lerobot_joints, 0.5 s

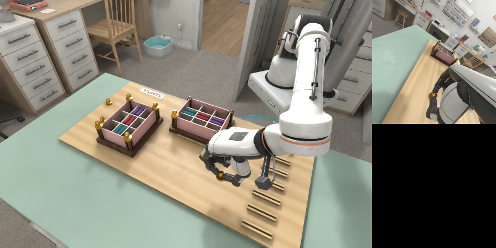R joints -48 54 45 -73 113 72, 630 438 69, 1 0 -100, 52 -86 1, 3, tips 25 49 154, 26 82 156, 9 64 89, -14 60 80, -31 59 73. Torso joints 393. Camera 853 740 632, -25 -67 -70, -94 35 1
{"j1.pos": -48.4, "j2.pos": 54.3, "j3.pos": 44.7, "j4.pos": -72.8, "j5.pos": 113.4, "j6.pos": 72.2, "grip.pos": 2, "thumb_x.pos": 24.6, "thumb_y.pos": 48.6, "thumb_z.pos": 153.8, "index_x.pos": 26.3, "index_y.pos": 81.9, "index_z.pos": 156.1, "middle_x.pos": 9.3, "middle_y.pos": 63.8, "middle_z.pos": 89.1, "ring_x.pos": -14.1, "ring_y.pos": 60.0, "ring_z.pos": 79.7, "little_x.pos": -31.2, "little_y.pos": 59.4, "little_z.pos": 72.7, "t1.pos": 392.8}

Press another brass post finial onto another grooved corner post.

{"j1.pos": -45.0, "j2.pos": 37.8, "j3.pos": 67.2, "j4.pos": -70.5, "j5.pos": 113.8, "j6.pos": 82.1, "grip.pos": 0, "thumb_x.pos": 25.7, "thumb_y.pos": 58.6, "thumb_z.pos": 149.7, "index_x.pos": 27.9, "index_y.pos": 71.5, "index_z.pos": 151.1, "middle_x.pos": 9.3, "middle_y.pos": 64.1, "middle_z.pos": 88.8, "ring_x.pos": -14.2, "ring_y.pos": 60.6, "ring_z.pos": 79.1, "little_x.pos": -30.7, "little_y.pos": 59.5, "little_z.pos": 72.5, "t1.pos": 392.7}
